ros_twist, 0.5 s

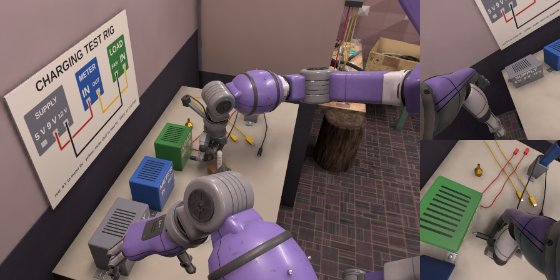R 624 -130 29, 20 55 -81, -12 -81 -57, 0, tips 17 38 106, 19 53 107, 6 45 63, -10 42 56. L 571 291 192, 1 -1 -100, -99 -17 0, 96, tips 15 12 123, 21 -106 124, 4 -106 125, -13 -107 122. Base. Camera 392 581 732, 22 -74 -64, -96 -28 0

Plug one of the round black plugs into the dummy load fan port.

right_twist: {linear: {x: 0.015, y: 0.007, z: -0.007}, angular: {x: 0.01, y: 0.04, z: -0.01}}
right_gripper: {position: 0.000}
right_thumb: {thumb_x: 0.000, thumb_y: 0.000, thumb_z: 0.000}
right_index: {index_x: 0.000, index_y: 0.000, index_z: 0.000}
right_middle: {middle_x: 0.000, middle_y: 0.000, middle_z: 0.000}
right_ring: {ring_x: 0.000, ring_y: 0.000, ring_z: 0.000}
left_twist: {linear: {x: 0.000, y: 0.000, z: 0.000}, angular: {x: 0.00, y: 0.00, z: 0.00}}
left_gripper: {position: 0.096}
left_thumb: {thumb_x: 0.000, thumb_y: 0.000, thumb_z: 0.000}
left_index: {index_x: 0.000, index_y: 0.000, index_z: 0.000}
left_middle: {middle_x: 0.000, middle_y: 0.000, middle_z: 0.000}
left_ring: {ring_x: 0.000, ring_y: 0.000, ring_z: 0.000}
cmd_vel: {linear: {x: 0.000, y: 0.000}, angular: {z: 0.000}}
